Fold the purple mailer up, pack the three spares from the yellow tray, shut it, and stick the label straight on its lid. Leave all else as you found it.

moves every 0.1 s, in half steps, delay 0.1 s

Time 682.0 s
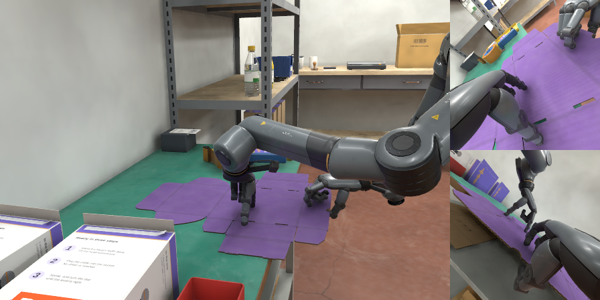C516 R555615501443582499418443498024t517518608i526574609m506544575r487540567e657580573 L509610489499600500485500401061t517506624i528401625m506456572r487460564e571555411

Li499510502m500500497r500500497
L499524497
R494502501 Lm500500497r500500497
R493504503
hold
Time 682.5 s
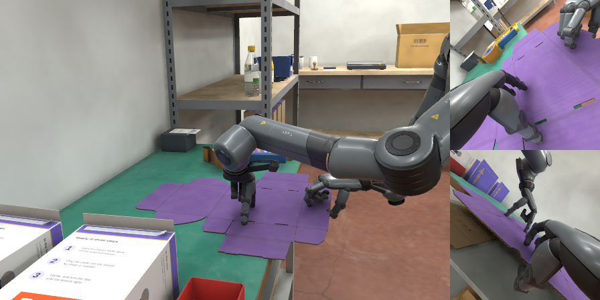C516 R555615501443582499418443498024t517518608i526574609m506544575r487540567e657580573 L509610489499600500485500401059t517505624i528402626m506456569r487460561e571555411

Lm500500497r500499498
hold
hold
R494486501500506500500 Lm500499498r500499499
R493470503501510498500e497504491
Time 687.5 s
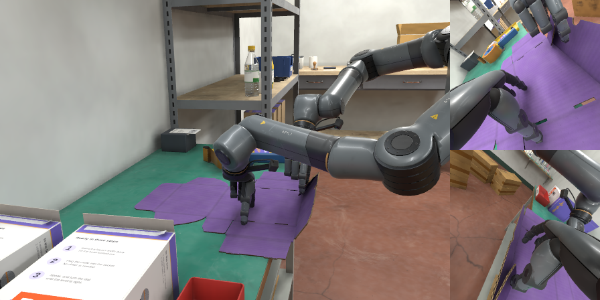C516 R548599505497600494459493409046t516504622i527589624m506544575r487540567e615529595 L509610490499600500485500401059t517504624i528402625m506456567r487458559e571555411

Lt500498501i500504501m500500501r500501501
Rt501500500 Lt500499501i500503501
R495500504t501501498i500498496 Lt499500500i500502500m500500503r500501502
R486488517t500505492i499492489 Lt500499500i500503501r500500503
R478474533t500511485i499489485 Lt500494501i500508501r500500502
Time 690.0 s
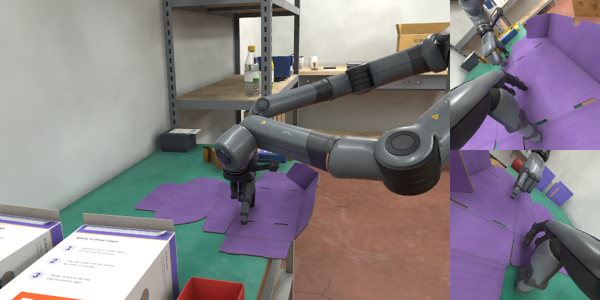C516 R511613552494599491449489415025t517517608i526574609m506544575r487540567e607539583 L509610490499600500485500401057t516503625i528403625m506456570r487459562e571555411

L502526494t501497501i500505501m500500497r500499497
R496512488t501502500 Lt501498500i500503500r500499498
R496510488t501503500 Lt501499500m500500499r500499500
R497500491e502496504 Lt501498500i500504501m500500501r500500501
R497490491t501504500e502488508 Lt501499500i500503501
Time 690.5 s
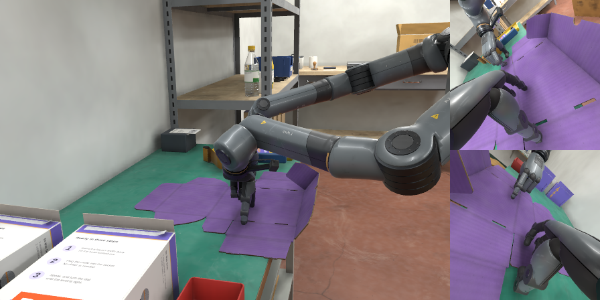C516 R511612551494599491449489415026t516516608i526574609m506544575r487540567e607539583 L509610490499600500485500401058t516504624i528402625m506456566r487458559e571555411

R495480489 Li500502501m500500502r500501501
R494474487t502505498 Lt500501500i500501500m500500502r500501502
R492470483t502506498 L502526494m500500503r500501503
R491470477 Lt500502500i500501500m500500503
R490472472t502507497 Lr500500502
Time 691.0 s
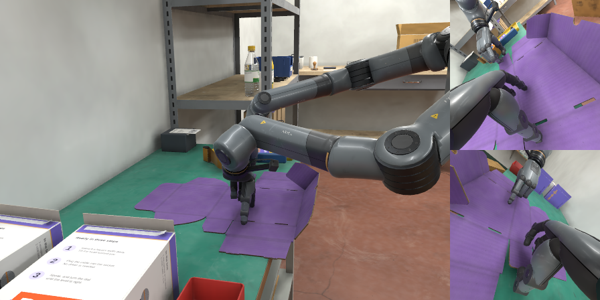C516 R511605550494599490449489415027t517516609i526574609m506544575r487540567e607535586 L509610490499600500485500401058t517503624i528402625m506456570r487459563e571555411

R489476469t502508497 Lm500500502r500500502
R488478463
R488484463t502507498 Lm500500502
R490496472t501506499 Lr500500501
R493508481t501505500 L502524494
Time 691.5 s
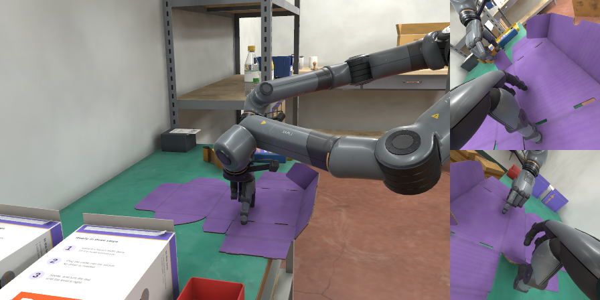C516 R510598545494599490449489415023t518520606i526574609m506544575r487540567e606532586 L509610490499600500485500401058t516503625i528402625m506456573r487459565e571555411

R497514491
Rt500503501
R498516496t500502502
R502516511
R508524532t499501503 Lm500500499
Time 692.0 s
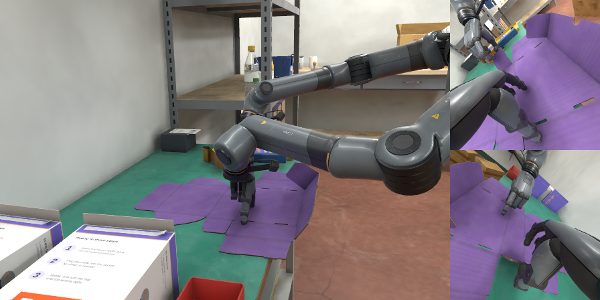C516 R510598545494599490449489415021t518521605i526574609m506544575r487540567e606532586 L509610489499600500485500401058t516503625i528402625m506456573r487459565e571555411

R510554543t500501503e512520503
R509578540t499500502e504530491 L502524494
R499564512495502504500t500499501
R489532488490504508500 L503524495
R484506477484508509500t500498499
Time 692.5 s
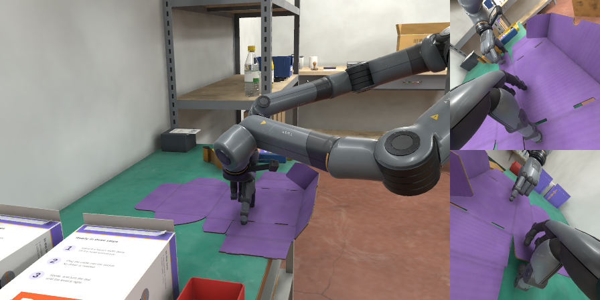C516 R511611552492599487449485416022t517521609i526574609m506544575r487540567e608538585 L509610489499600500485499401058t516503625i528401625m506456572r487459565e571555411

R484492477483510511500t500498499
R484470477481514514500
R487450477481516514500 Li500501500m500500501
R485446468486518510500
R481454453491518506500e505476518 L502524494
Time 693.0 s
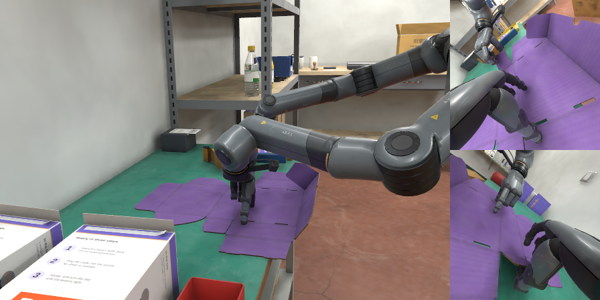C516 R507603545479594474442466426024t517518608i526574609m506544575r487540567e612541588 L509610490499600500485500401058t516504625i528402625m506456573r487459565e571555411

R477470441495518504500t500500499e491470506 Lt500502499
R474488437499518502500e477464494
R475506440502518497500
R476520443504518493500
R480534451507514493500
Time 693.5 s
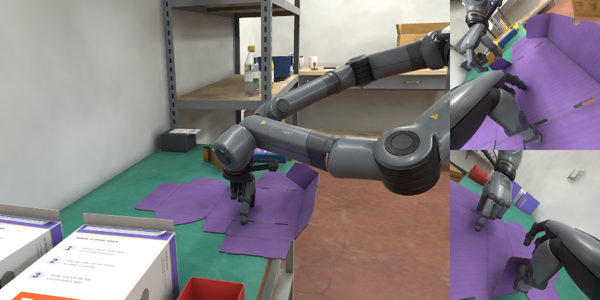C516 R501599528474594477429466438024t517518607i526574609m506544575r487540567e606530587 L509610490499600500485500401059t516504624i528402625m506456573r487459565e571555411

R483540460508508491500
R487544470509504489500e475520462
R489542481508502491500e483528467
R492528490504500493500e488518478
hold
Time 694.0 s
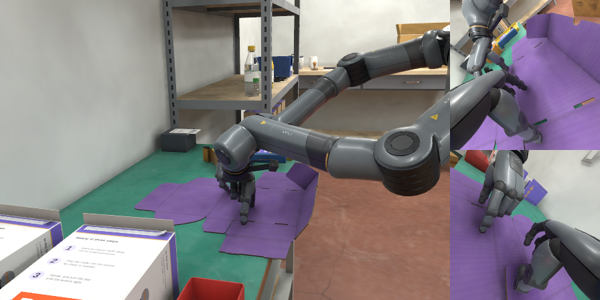C516 R499608521481597485425475439024t517518607i526574609m506544575r487540567e600531579 L509610490499600500485499401059t516504624i528402625m506456573r487459565e571555411

R497506501
hold
Rt500500501
hold
hold
R496506502
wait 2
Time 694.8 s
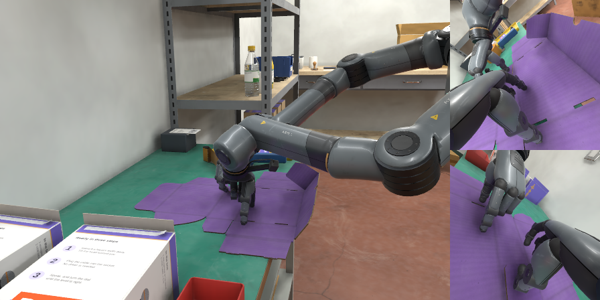C516 R499609521481597485425476439024t518519608i526574609m506544575r487540567e599532577 L509610490499600500485499401059t516504624i528402625m506456573r487459565e571555411

hold
R503482514502488497500t499493503i500506503 L502490494497498498500t500493501i499509501
R510460528506474494500t499485511i501511510 L507456490498494499500t501481502i499520502m500500498r500500498
R521450538507468493500t499479515i501514516 L515428481506486502500t502469500i498530500m500500497r500500497e515482445
R535452545508470491500t500476511i501517512 L531430468511478502500t502469497i498529497m500500497
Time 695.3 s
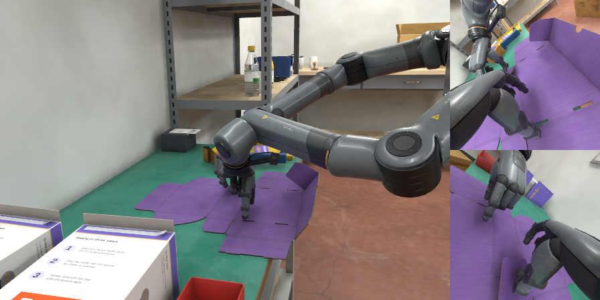C516 R500604525486598486432480430037t517510615i527583616m506544575r487540567e600530580 L510604488500600500488500401041t517493625i527415626m506456572r487459564e571554409

R543442543511474491500t501484505i501513506 L542442456512474503500t500513498i501490498m500500503r500500503
R548434529511478491500t501495501 L545454451513472502500t499519498i502481499
R553442499507484493500 L550462449513474502500
R560462468506486494500t500503501e520460528 L555468453513474502500i501493499
R556486448506488494500e505470511 L560476456513474502500
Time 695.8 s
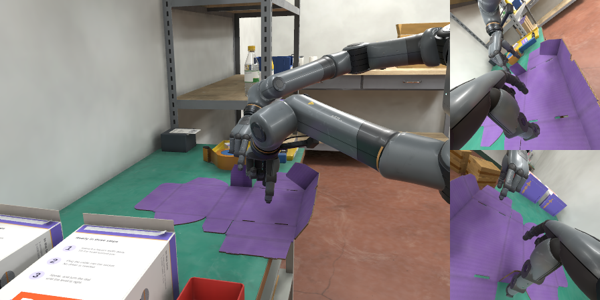C516 R513590531494600492446490416063t517492623i528599625m506544575r487540567e606523589 L521590476496599511513511401044t517495623i527412624m506456574r487459566e585552387

R544510441505488496500e493488496 L565486459513474502500t500501500
R523542443505488496500 L568500463513474502500
R508562452505488496500 L566512469513474502500e600502461
R501578469505488496500 L550536478513474502500e596524482
R499578483504490498500 L530560487512474501500
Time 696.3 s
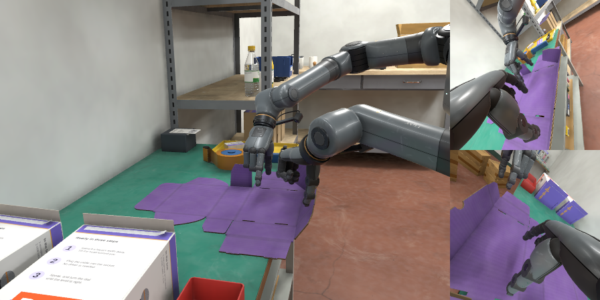C516 R521600517499600498457497410061t517494624i528599625m506544575r487540567e602524584 L539590466488597523539525411046t517496623i527411624m506456575r487459566e615551370

R500560493503494499500 L515576496509482501500
R500538500 L503574502504492501500
R499528502 L481540504498506499500
R497536501t500507501i500494501m500500498r500500499 L456504509495518497500t497495500
R497528501t500514503i499488502m500500497r500500497 L450480517492524497500t497495500
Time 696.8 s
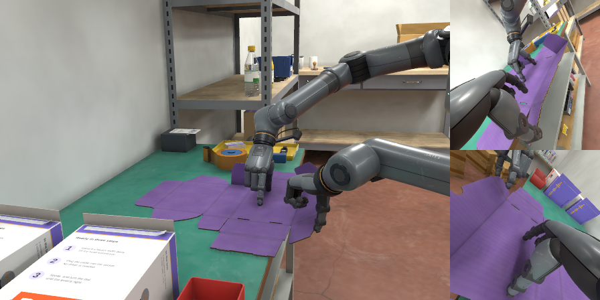C516 R521609516498600498459498409063t517491623i528598626m506544575r487540567e601530581 L540602466488596524543527414051t519501623i527411624m506456575r487459566e621557372

Rt500522504i499482502 L452476528494528498500t495492499
R502528501t500519504i499485502m500500497r500500497 L458480542494530498500t493490499
Rt501515503i499488501m500500497r500500497 L465486553494530498500t492488499
Rt501517502i499485501m500500497r500500497 L478498565494532498500t491486499
R502530508t501517502i499485501m500500497r500500497 L492510577496532499500t494485499
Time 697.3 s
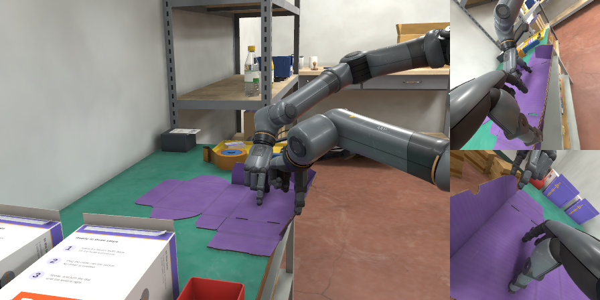C516 R521609515498600498459497409055t516497625i528593626m506544570r487540562e601530580 L532594472496599516522516404051t516501622i527411624m506456575r487459566e599551376

Rt501517502i499486501m500500497r500500497 L506506571496530499500t498491499
R503530507t500513502i499489501m500500497 L520502557493530500500t499495499
Rt500508501i500493501m500500497r500501497 L529508550493530500500t499495499
Rt500504500i500496500m500500497 L533518544492528502500t499498499
R504532505t500503500i500499500 L540524534493522500500t498500500
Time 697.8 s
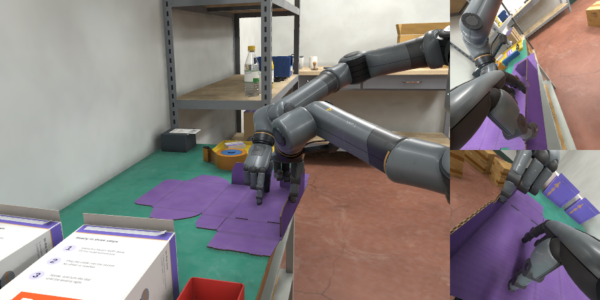C516 R521609516499600498459498409053t517499625i528592627m506544566r487541558e601530580 L538597488500600509495509401041t517492622i527412624m506456575r487459566e586554388

Rt500502500m500501499r500501499 L543526526496514499500
Rt500502501i500502500r500501500 L533524519t493498500i500496500
Rt500501500i500504499m500500502r500500502 L519520515498510496500i501492500
Rt500501500i501506499m500499504r500499503 Li501489500
R504532508t500499500m500499505r500499504 Li501488500
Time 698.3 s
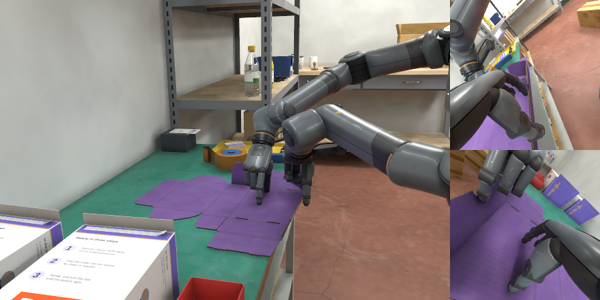C516 R520609515498600498459497409055t517496624i527590626m506545565r487542558e601530581 L544599491499600508491508401045t525498622i527419624m506456575r487459566e587556389

Ri501507499m500500504r500499504 L504512512t488494497i501493496
Rt500499500m500500503 L473500511t491491491i500503488
Rm500500503r500500503 L445486504t492486486i499508486
Rr500500502 L439476483t494487488i499512490
R503530507t501497499i500502500m500500502r500500502 L445470463t495495499i499506499
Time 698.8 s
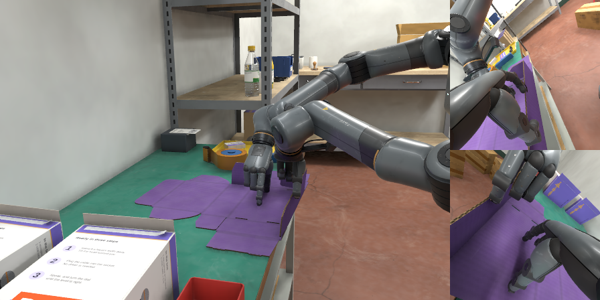C516 R520609516499600499459499409056t517498625i528597625m506544572r487541564e600530580 L537596491501600507488507401033t521487611i527419611m506456575r487459566e582554392

L426480456502502501500t497494502i499509500m500500498r500500498
Rm500500501 L401496458t497494500i499508497m500500497r500500497
L392510464503498499500t500493497i500508495m500500497
L390512467503496499500t500505497i501495498m500500502r500500502
L393520472503496499500t499504497i500496501
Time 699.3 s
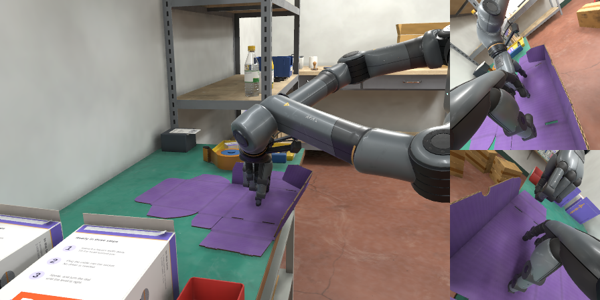C516 R520609515499600499459499409057t516497624i528597626m506544573r487541565e600530580 L513595481501600509489510401021t518480610i526429608m506456572r487459564e575551397

Rr500500501 L411522479503498499500t499503497i500497501
Rm500500501 L451516491t500499498
R506530509 Lt500495499i499507498m500500499r500500499
Lt500499500i500501500m500500501r500501500
R497502501500500500500 L497502501500500500500i500499500m500500501
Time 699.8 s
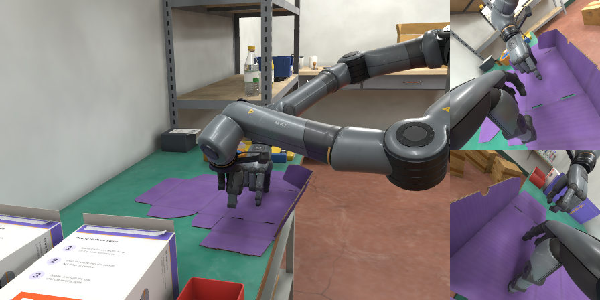C516 R520609515499600499459499409057t516497624i528597626m506544574r487541566e600530580 L502598478502599511489511401022t517481607i526429608m506456574r487459566e571550404

R497502501 Lm500500501r500500501
hold
hold
hold
R508514503 L494502498
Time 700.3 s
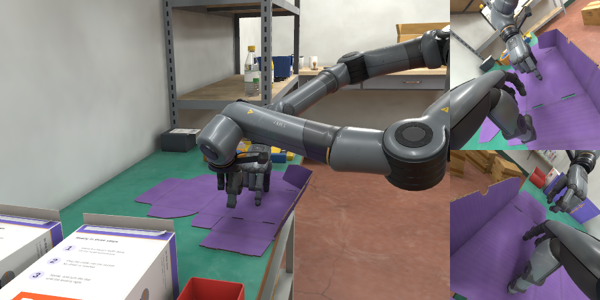C516 R520609515499600499459499409060t517495624i528598625m506544574r487541566e600530580 L502598478502599511489511401024t517482607i526426609m506456575r487460567e571550404

R513524506498500499500 L482508495500498500500
R514526507 L450522488502496501500
L419538485502496501500
L426556489
L447568493
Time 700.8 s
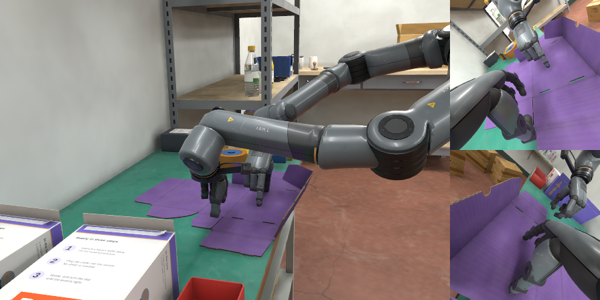C516 R521609515499600499459499409059t514495624i528599625m506544574r487541566e601530580 L489605475502599512491512401024t517482607i526426609m506456575r487460567e564547417

L468562498
L486542503
L497524508
L501510513
L505510518
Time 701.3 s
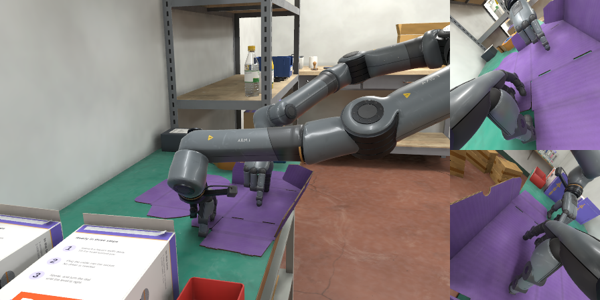C516 R521609515499600500459499409059t514496624i528599625m506544574r487541566e601530580 L485614475501599512491512401024t517482607i526426609m506456575r487460567e561544428

L506510521
L504508519
hold
hold
Lt501500501
